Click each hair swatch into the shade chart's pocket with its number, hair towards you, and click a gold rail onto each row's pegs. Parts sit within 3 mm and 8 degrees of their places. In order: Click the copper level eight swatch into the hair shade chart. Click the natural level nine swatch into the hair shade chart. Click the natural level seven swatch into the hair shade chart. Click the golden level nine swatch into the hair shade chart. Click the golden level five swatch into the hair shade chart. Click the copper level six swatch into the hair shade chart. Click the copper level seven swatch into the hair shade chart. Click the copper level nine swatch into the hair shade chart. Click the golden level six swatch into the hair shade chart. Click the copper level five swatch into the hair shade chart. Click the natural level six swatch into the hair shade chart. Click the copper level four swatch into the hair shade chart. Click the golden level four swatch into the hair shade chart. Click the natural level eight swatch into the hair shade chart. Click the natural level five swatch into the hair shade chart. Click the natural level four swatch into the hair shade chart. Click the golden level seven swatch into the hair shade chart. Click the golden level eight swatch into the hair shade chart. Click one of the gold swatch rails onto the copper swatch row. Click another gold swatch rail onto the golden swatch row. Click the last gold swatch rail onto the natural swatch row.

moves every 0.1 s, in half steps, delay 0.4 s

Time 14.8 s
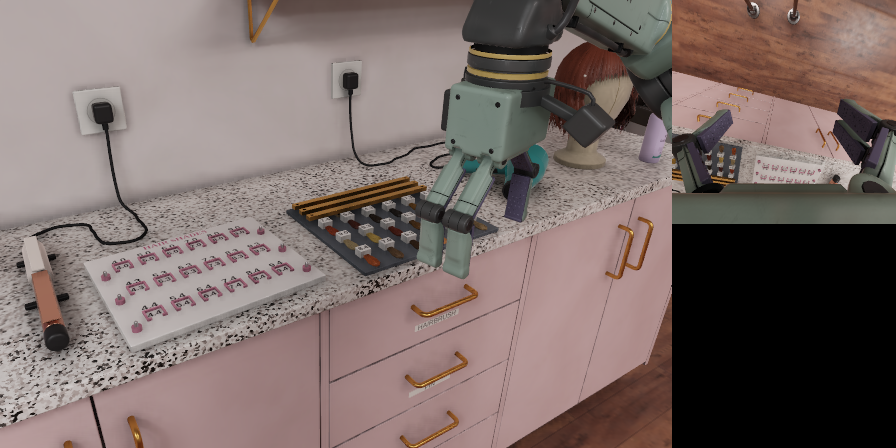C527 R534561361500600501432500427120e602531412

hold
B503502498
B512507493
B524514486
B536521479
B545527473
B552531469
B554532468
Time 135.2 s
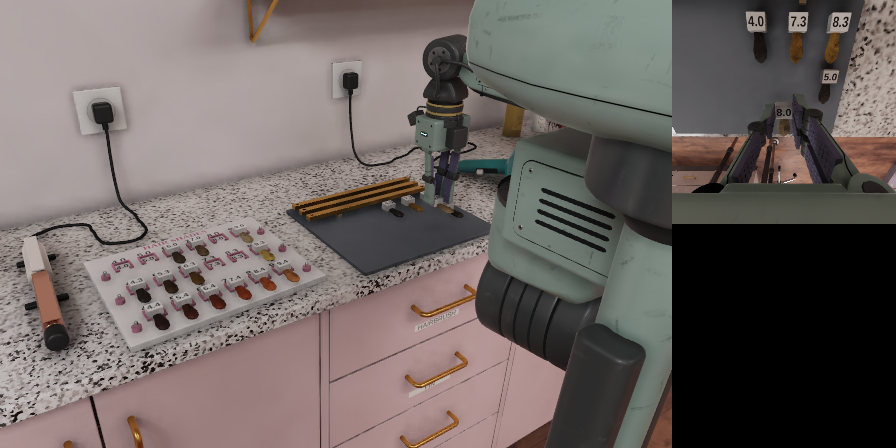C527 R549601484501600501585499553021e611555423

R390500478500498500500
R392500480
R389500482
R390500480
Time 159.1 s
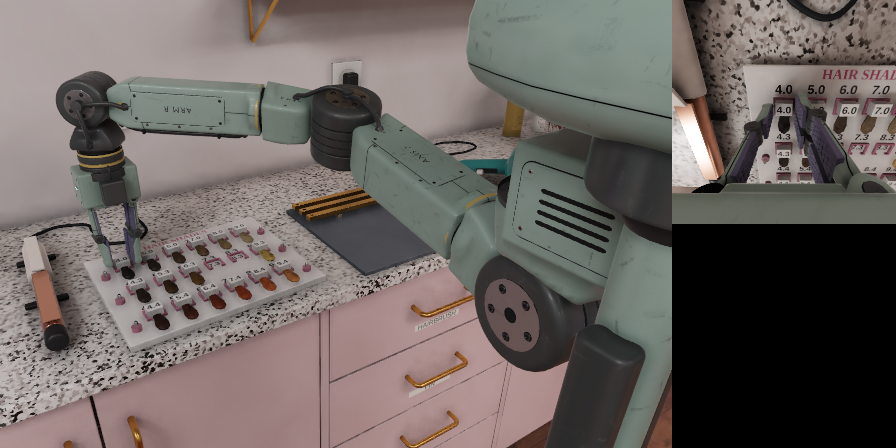C527 R414609441500600500582500558028e504555431

R579484542
R590492548
R595496552e588500538
R595498552500502498500
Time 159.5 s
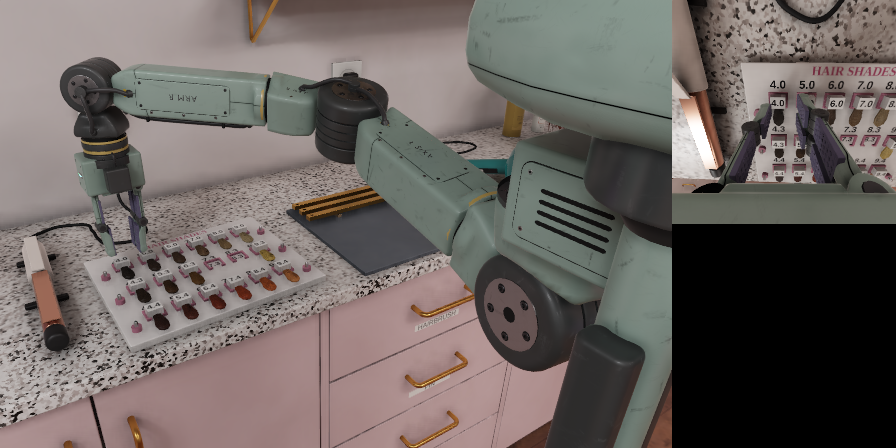C527 R418604443500600500582500558032e506553432

R595502552
R594500549498502500500
R598500550
R596500550
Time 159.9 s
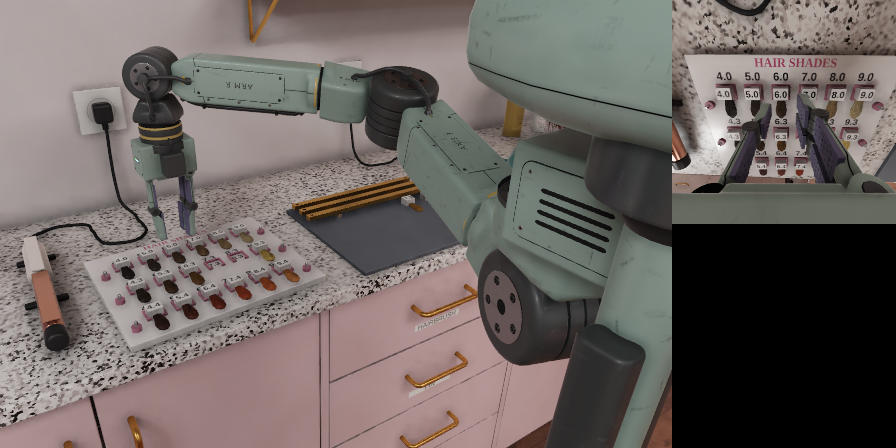C527 R434602452500600500582500558032e523551440

R595500552
R595500552500502498500
R596500550
R594500549
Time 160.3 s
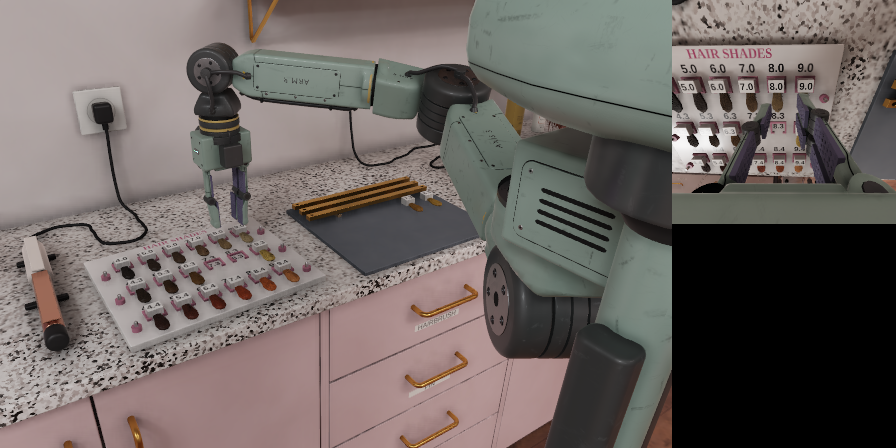C527 R457602463499600500583500556032e543550444

R595500552
R595500552498502500500
R593500551
R594500549500502500500
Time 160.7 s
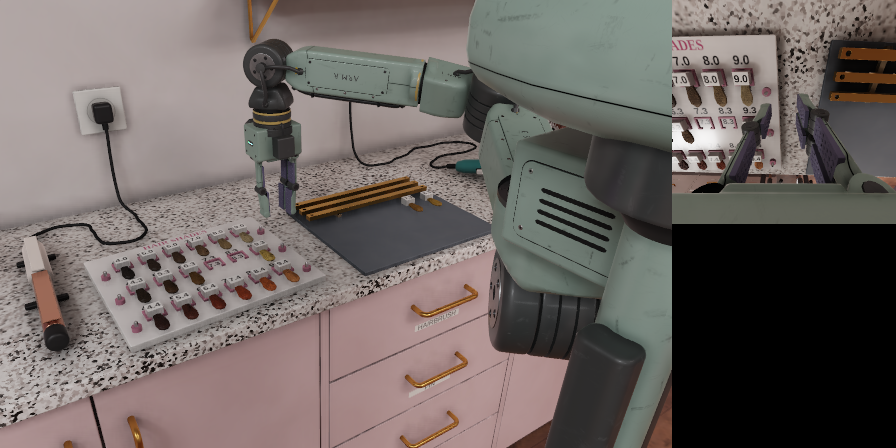C527 R477602474500600500583500556032e560550444

R596500550
R594500549
R595502552500502498500
R595502552
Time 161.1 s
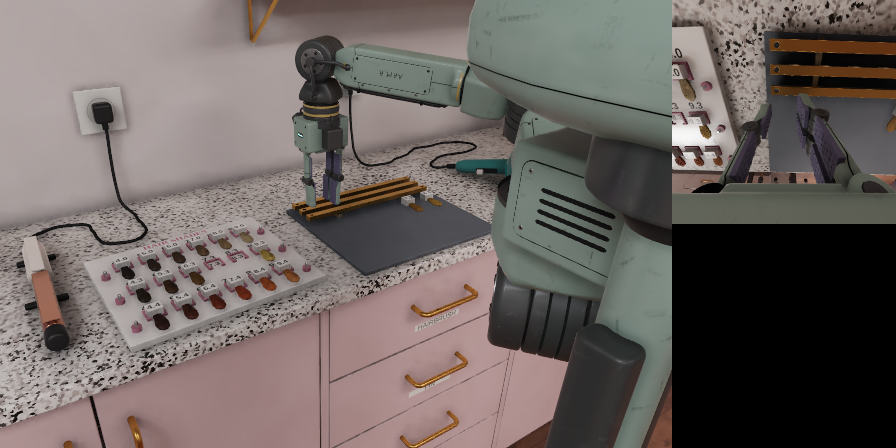C527 R497602485500600500584500555032e574551442

R594502549
R594504549500502500500
R579512542
R561518532
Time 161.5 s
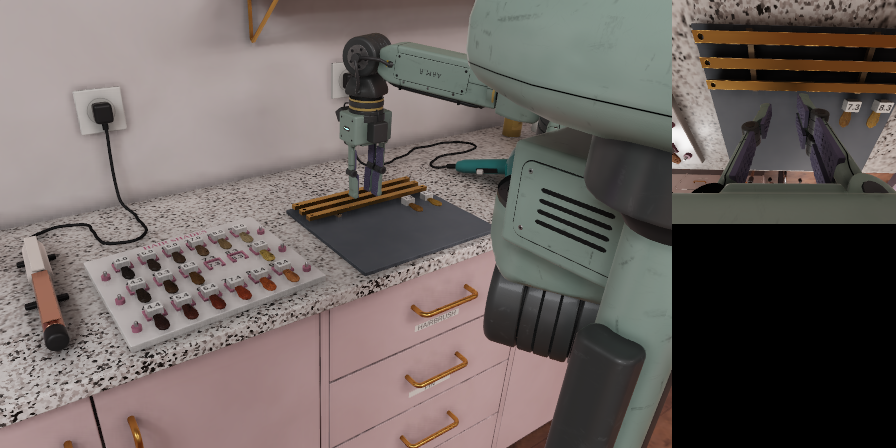C527 R517603495500600500584500554032e585552438

R538524521
R520524511
R503516503
hold
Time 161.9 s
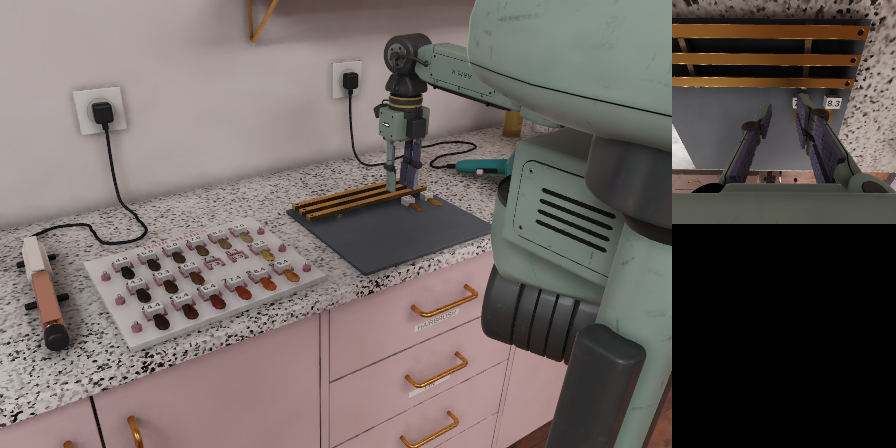C527 R535604505500600499585501553032e592554436

hold
R500498500
hold
hold
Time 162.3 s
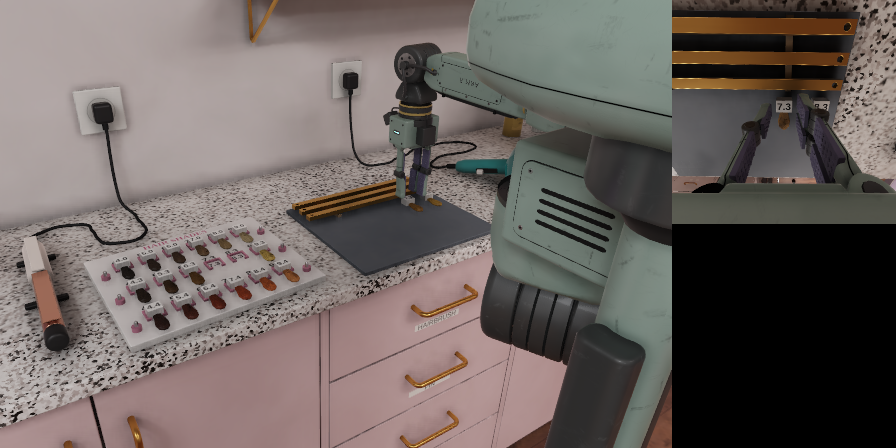C527 R539608507500600500585500553032e594556435

R500510500500502500500
R500520500
R502520500500502500500
R502512500
R500506500
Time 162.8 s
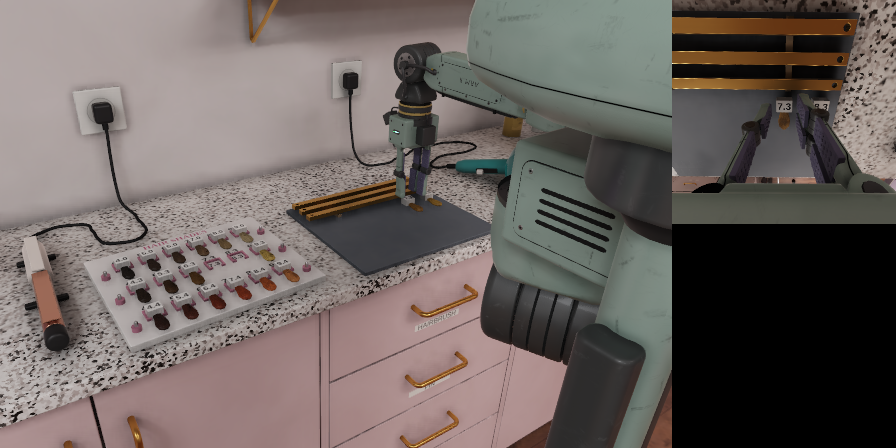C527 R539608507500600500585500553032e594556435

hold
hold
R500500500502500500480
hold
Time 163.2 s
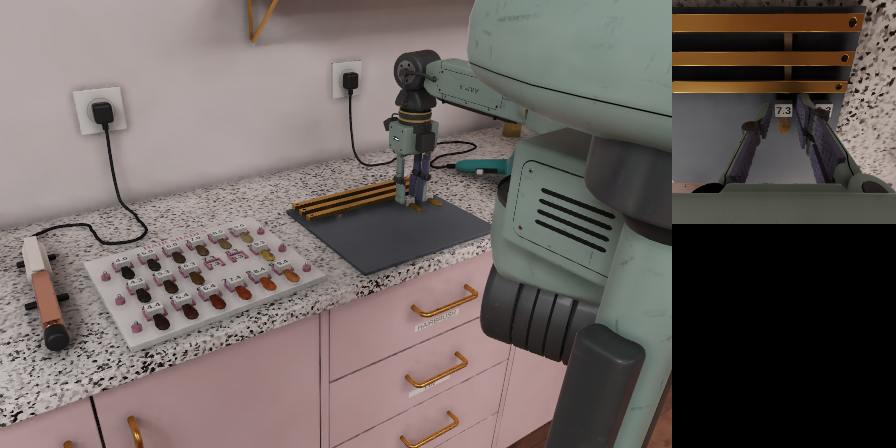C527 R539611507500600500585500552032e594558436

R502500500500500500500
hold
R500500500
hold
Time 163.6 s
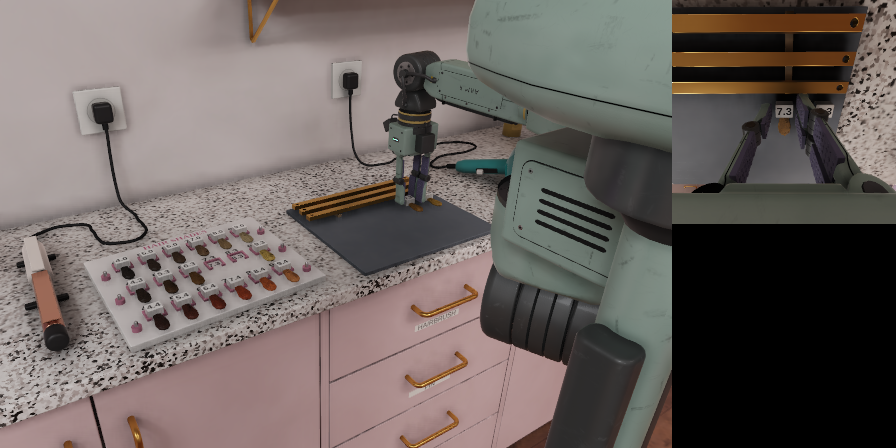C527 R539611507500600501585500552029e594558435

hold
hold
R500482500
R497466497
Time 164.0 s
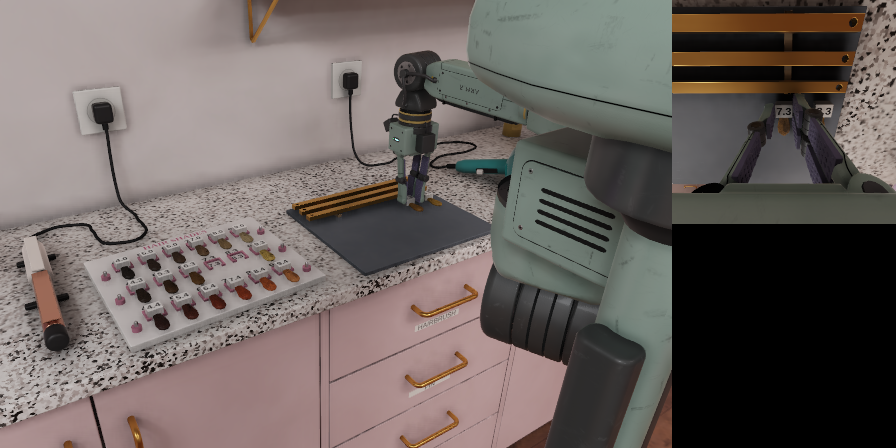C527 R539611507500600500585500552022e594558435

R479456485
R457458470e489484502
R435470453
R419484441500498500500
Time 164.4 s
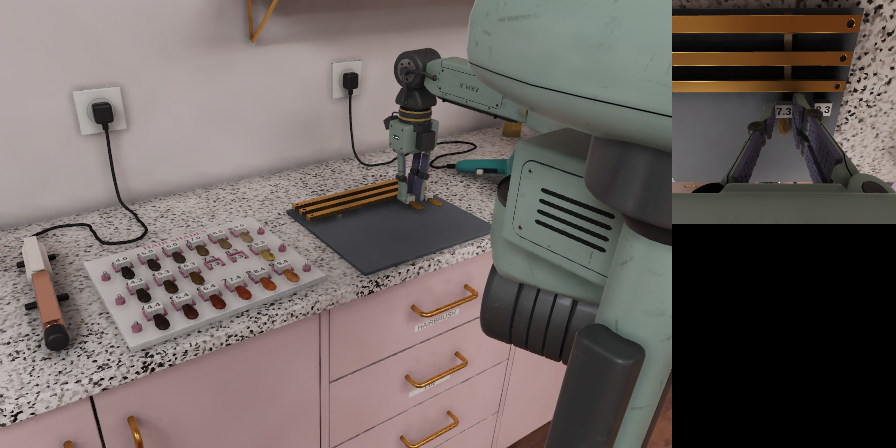C527 R539609507500600500585500552021e594557435

R412494436
R408498433498498500500
R408500433
R408500435498498502500
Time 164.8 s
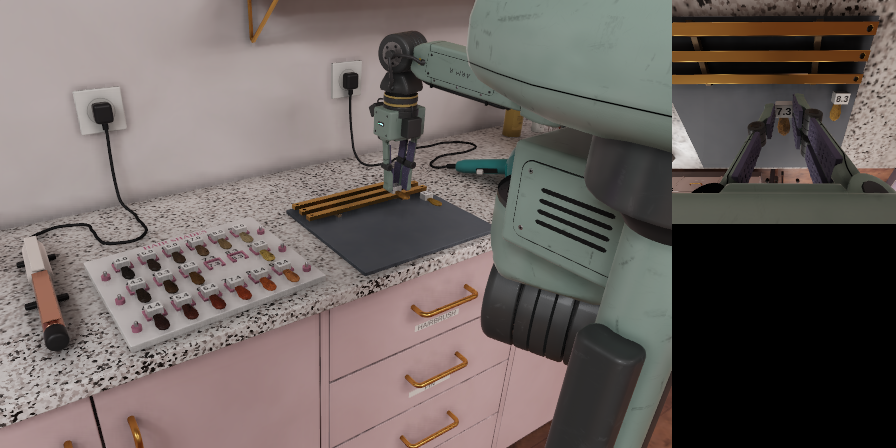C527 R531602501500600501585500552021e592554435

R410500435500498502500
R410500435
R410500433500498500500
R412500436
